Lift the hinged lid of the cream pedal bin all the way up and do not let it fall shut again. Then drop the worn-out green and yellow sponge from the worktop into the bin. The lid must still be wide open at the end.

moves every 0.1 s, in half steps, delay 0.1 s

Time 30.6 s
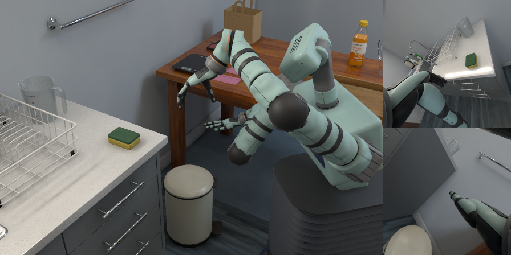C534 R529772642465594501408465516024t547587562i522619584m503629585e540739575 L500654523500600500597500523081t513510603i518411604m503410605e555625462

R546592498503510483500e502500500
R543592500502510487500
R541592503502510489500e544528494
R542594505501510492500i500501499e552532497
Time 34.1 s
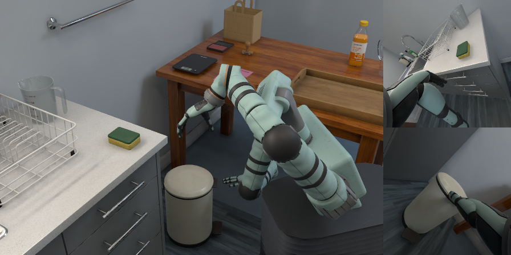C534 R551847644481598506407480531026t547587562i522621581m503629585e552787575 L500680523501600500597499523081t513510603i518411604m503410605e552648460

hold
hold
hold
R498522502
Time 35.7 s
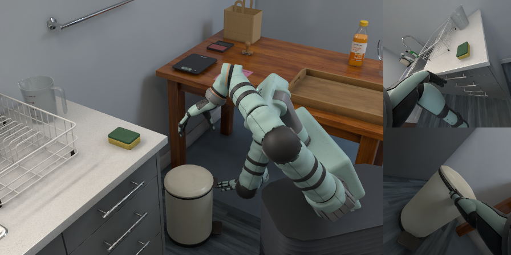C534 R541856649481598507407480531025t547587562i522621581m503628587e550787580 L500679523500600500597500523081t513510603i518411604m503410605e553648460

R492438501m501501498e472488489
R484426501e472488483
R476418502500500502500e474488482
R468412504e471486485
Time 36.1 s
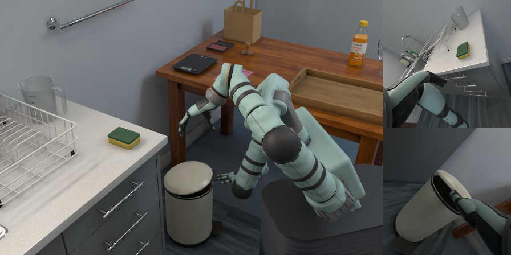C534 R539844649480598507407479531024t547587562i522621581m503627587e545785578 L500679523500600500597500523081t513510603i518411604m503410605e553648460

R460410503501500504500m501503497e467482488
R454412504e462480493
R448416505501500504500e459478497
R442420506m500502498e455476500
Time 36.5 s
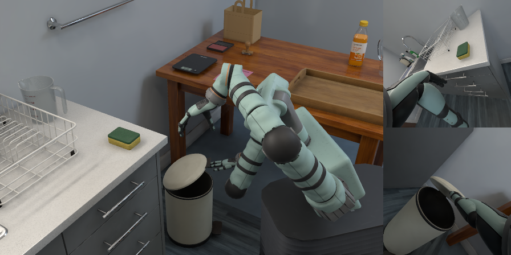C534 R529822650479597507408478531025t547587562i522621581m504628586e536780575 L500679523500600500597500523081t513510603i518411604m503410605e553648460

R436424508501500504500e453472500
R430430509e453470500
R426436507501498504500e453466498
R420444508m500502497e455466498
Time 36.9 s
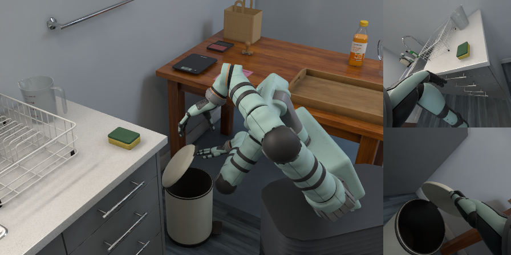C534 R516808652477597508408476531025t547587562i522621581m504629586e528775575 L500679523500600500597500523081t513510603i518411604m503410605e553648460

R416450509503500504500m500502497e460466495
R412458508e468470494
R412466508501500504500m500501498e475474496
R418476509501500504500e482482499
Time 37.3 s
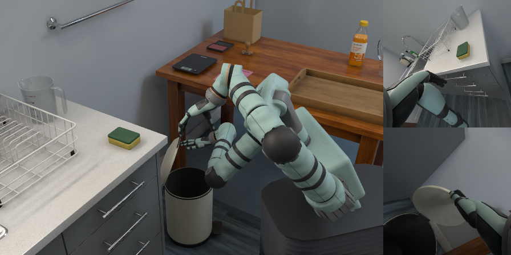C534 R494797654476597508408474531026t547587562i522621581m504630584e518766575 L500679523500600500597500523081t513510603i518411604m503410605e553648460

R428482507e486486501
R442488505e490490500
R454492504m500498503e494494501
R466494502m500499502e496498503
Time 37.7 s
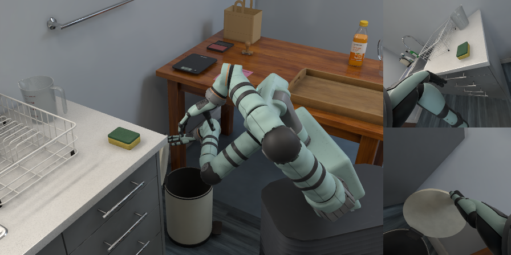C534 R479794656475596508409473531026t547587562i522621581m504630583e515764576 L500679523500600500597500523081t513510603i518411604m503410605e553648460

R476494502e498498500
R486496501m500499501
hold
hold
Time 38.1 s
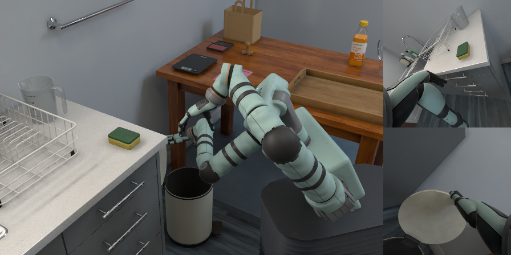C534 R474794656474596509409473531025t547587562i522621581m504629585e514763577 L500679523500600500597500523081t513510603i518411604m503410605e553648460

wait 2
Ri501501498
Rt509494504i500497503m500499502
Rt519472518i498487513m500490510
Rt512447533i496477519m500479516
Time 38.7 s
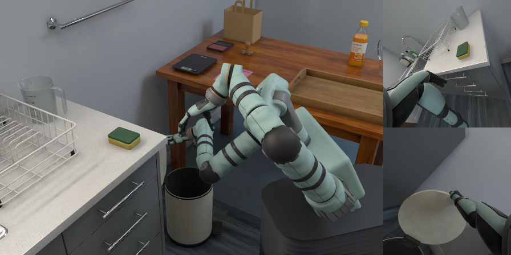C534 R474794656474596509409473531026t551584564i522618584m504628587e514763577 L500679523500600500597500523081t513510603i518411604m503410605e553648460

Rt484427538i496476516m500467516
Rt451425526i497480511m500471510
Rt453450511i499489505
Rt469472500
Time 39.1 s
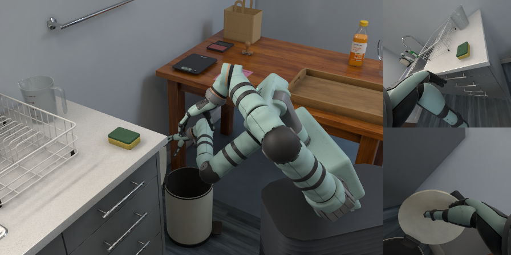C534 R474794656474596509409473531066t545517604i518594602m504597604e514763577 L500679523500600500597500523081t513510603i518411604m503410605e553648460

Rt488489498
Rt495495498
Rt498498499
R502496502t499500500e532536506
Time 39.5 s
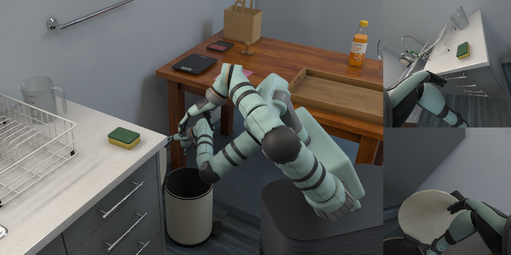C534 R474794656474596509409473531081t514490603i518589604m504590605e514763577 L500679523500600500597500523081t513510603i518411604m503410605e553648460

R502494502e568572518
R502496500500500502500e585578529
Re591572540
Re595564552
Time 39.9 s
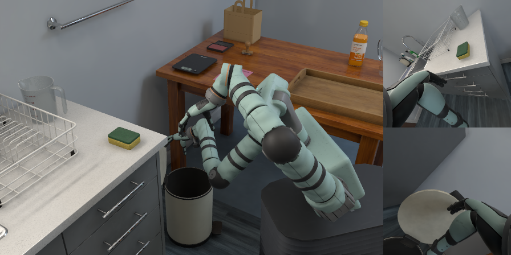C534 R474794657474596509409473531081t513490603i518589604m504590605e531779583 L500679523500600500597500523081t513510603i518411604m503410605e553648460

Re595552562
Re595540572
Re594528582
Re590514591
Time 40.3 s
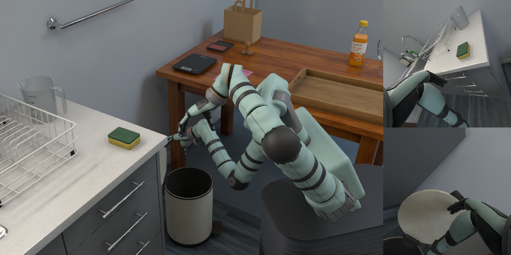C534 R474794657475596509409473531081t513490603i518589604m504590605e547787594 L500679523500600500597500523081t513510603i518411604m503410605e553648460

R502494500e585500596
R504490499e577486600
R510472498502496502500e556480583
R518448497504492501500e528482554
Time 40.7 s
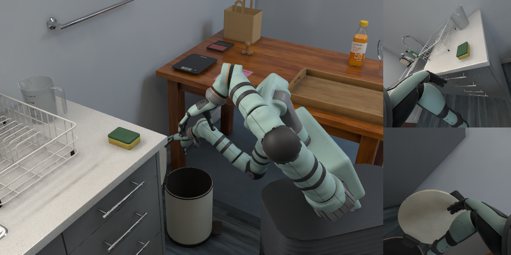C534 R475793656475596510409473531081t513490603i518589604m504590605e568786618 L500679523500600500597500523081t513510603i518411604m503410605e553648460

R521420494506488501500e508482543
R521400492508484501500e496476547
R512390488508480501500e482470556
R499388484511478502500e466460561
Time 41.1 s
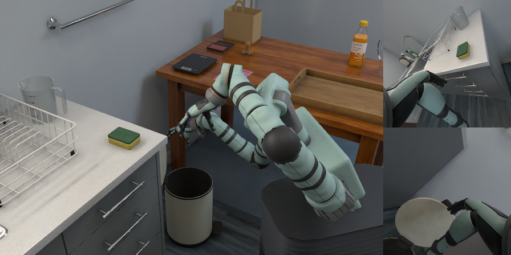C534 R479776655473596512406471520081t513490603i518589604m504590605e568781629 L500679523500600500597500523081t513510603i518411604m503410605e553648460

R484390481513478502500e452452562
R474392478512480500500e442444561
R469394475510480500500e439436556
R469396475511478502500e440430550
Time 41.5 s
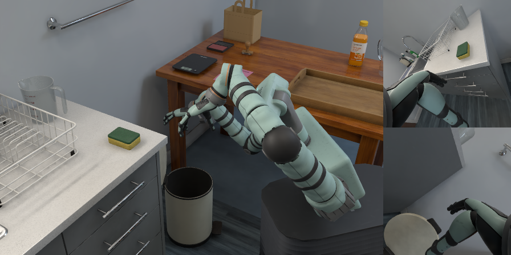C534 R475755651471594516405470503081t513490603i518589604m504590605e561772640 L500679523500600500597500523081t513510603i518411604m503410605e553648460

R469396477513478502500e441422545
R469396475512478500500e440418539
R469396473510478500500e443414531
R468396471513478502500e447412522
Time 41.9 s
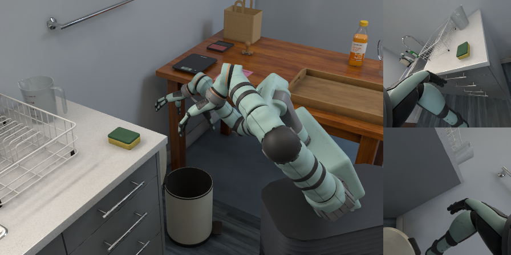C534 R466730645469593520406472482081t513490603i518589604m504590605e545749653 L500679523500600500597500523081t513510603i518411604m503410605e553648460

R470398467513476502500e452410515
R469400463513476502500e455408508
R467404455513476502500e458406502
R468410447513474502500e462404495
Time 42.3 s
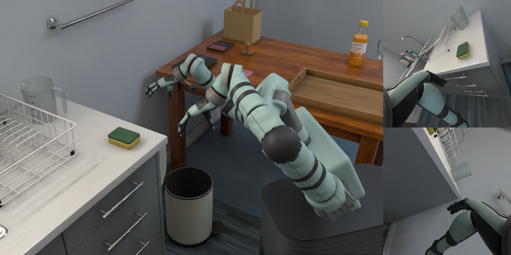C534 R459710639465591523410474465081t513490603i518589604m504590605e537732655 L500679523500600500597500523081t513510603i518411604m503410605e553648460

R468416437514474501500e470402489
R470424426514474501500e472402483
R474440413513474502500e471418477
R475458407511474502500e455450464
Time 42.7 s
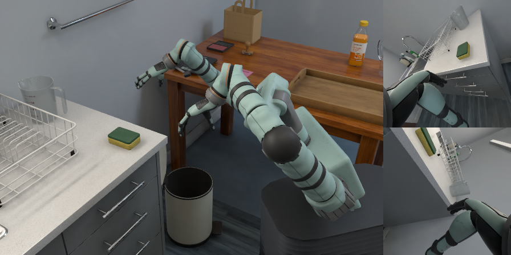C534 R452692626462589526418480446081t513490603i518589604m504590605e531709654 L500679523500600500597500523081t513510603i518411604m503410605e553648460

R477472398511476502500e431488447
R481482387513478502500
R485492385512478500500
R489490386510480500500
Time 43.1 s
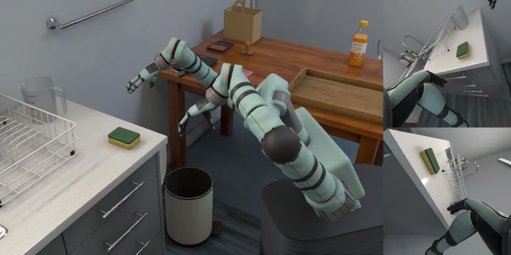C534 R446686601457586528430488430081t513490603i518589604m504590605e515701640 L500679523500600500597500523081t513510603i518411604m503410605e553648460

R494492389508482501500
R496496389508484501500
R496498389508484501500
R496498391508484501500
